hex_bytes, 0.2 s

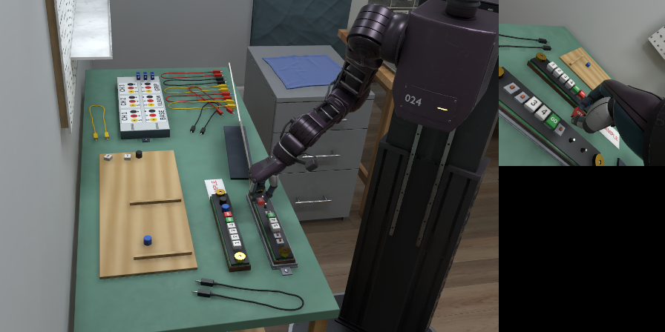R 89 816 1117, -1 100 -1, -96 -1 -29, 4, tips 13 28 104, 13 52 105, 6 38 52, -8 35 47, -18 35 43. Base. Camera 896, 4 54 84, 100 -7 0

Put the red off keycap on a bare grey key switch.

7FB7538938017FA89AFFF800800800800800800800800800800800800800800800800800800
